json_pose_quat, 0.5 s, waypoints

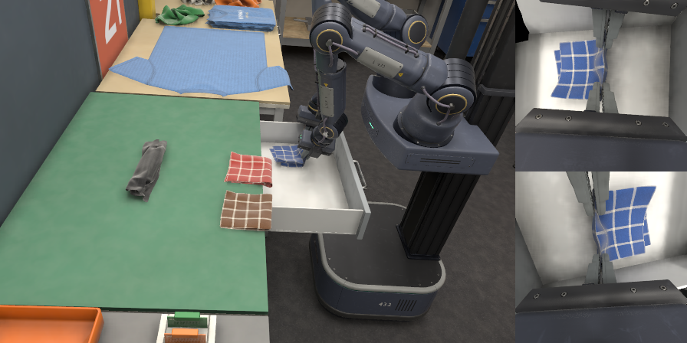R 353 -80 652, 22 11 -97, 98 0 22, 3. L 352 3 651, 19 -47 -86, -98 0 -22, 4. Base. Camera 566 1132 1443, -4 -79 -61, -100 -1 7
{"right": {"position": [0.353, -0.080, 0.652], "rotation": [0.041, 0.698, 0.706, 0.116], "gripper": 0.003}, "left": {"position": [0.352, 0.003, 0.651], "rotation": [0.095, 0.661, -0.702, 0.247], "gripper": 0.004}, "base": [0.000, 0.000, 0.000]}

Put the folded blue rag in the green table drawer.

{"right": {"position": [0.337, -0.081, 0.640], "rotation": [0.041, 0.698, 0.706, 0.115], "gripper": 0.000}, "left": {"position": [0.337, 0.003, 0.639], "rotation": [0.095, 0.662, -0.702, 0.246], "gripper": 0.000}}
